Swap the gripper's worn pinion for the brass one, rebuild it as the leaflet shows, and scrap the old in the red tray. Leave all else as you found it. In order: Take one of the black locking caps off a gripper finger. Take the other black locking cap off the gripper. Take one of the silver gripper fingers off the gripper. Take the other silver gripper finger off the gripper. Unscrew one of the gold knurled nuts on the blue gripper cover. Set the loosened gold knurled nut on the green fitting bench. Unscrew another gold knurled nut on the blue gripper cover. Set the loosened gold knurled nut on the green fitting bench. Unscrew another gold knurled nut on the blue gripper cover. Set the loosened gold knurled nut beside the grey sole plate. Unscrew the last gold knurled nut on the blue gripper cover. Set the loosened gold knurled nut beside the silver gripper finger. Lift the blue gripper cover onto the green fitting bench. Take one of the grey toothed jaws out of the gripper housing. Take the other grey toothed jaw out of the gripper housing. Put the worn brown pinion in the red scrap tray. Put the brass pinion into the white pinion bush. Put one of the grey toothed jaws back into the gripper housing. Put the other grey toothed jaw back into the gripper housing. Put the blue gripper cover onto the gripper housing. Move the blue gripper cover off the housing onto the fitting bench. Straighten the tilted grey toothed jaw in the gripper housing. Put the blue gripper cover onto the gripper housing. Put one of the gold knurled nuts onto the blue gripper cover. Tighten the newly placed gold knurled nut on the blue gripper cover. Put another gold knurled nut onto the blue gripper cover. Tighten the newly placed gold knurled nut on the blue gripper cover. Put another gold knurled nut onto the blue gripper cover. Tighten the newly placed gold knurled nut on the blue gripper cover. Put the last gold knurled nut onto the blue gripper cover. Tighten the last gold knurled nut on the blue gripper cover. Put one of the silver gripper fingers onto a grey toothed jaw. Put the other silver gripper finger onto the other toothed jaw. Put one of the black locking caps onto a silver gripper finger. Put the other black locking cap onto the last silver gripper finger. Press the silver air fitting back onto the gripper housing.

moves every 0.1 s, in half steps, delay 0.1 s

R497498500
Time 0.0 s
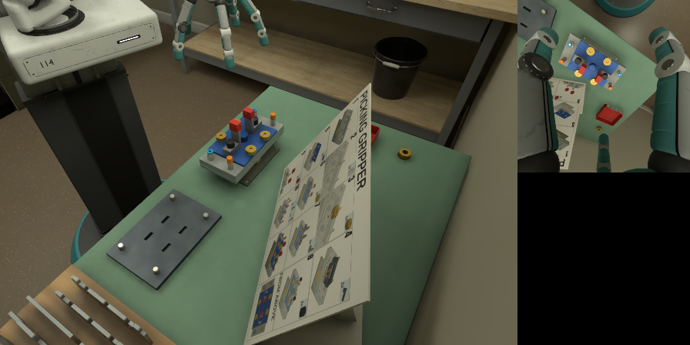C547 R479580423500600500581500558158t500410647i585472647m553573647r447573647l415472647e394469450

Ri502499499l498499499
Ri510497495l490497495
Ri519494489l481494489
Ri518494489l482494489
Ri516495489l484495489
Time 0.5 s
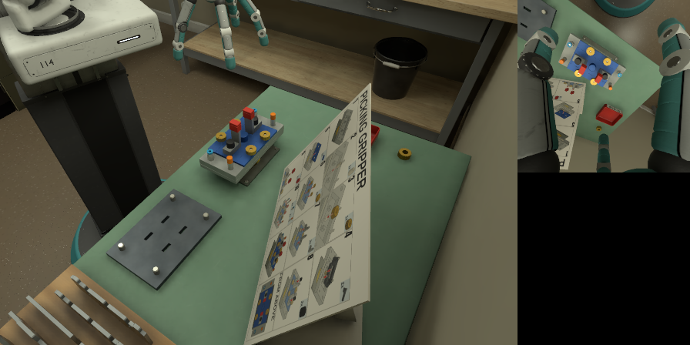C547 R479580423500600500581500558158t500410647i594469643m553573647r447573647l406469643e394469450

Ri512496490l488496490
hold
Ri505499496l495499496
Ri502500499l498500499
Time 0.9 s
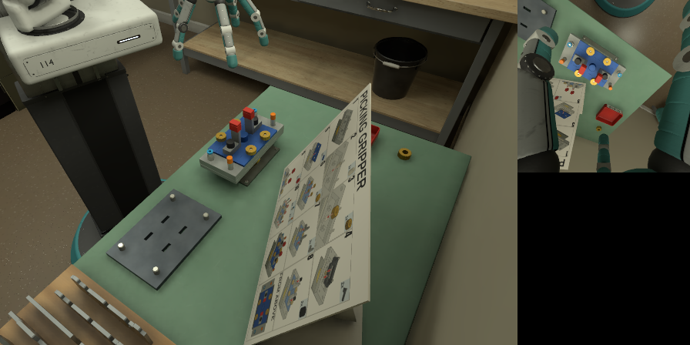C547 R479580423500600500581500558158t500410647i611464630m553573647r447573647l389464630e394469450

Ri501500500l499500500 B502504500
B508515500
B514529500
B520541500
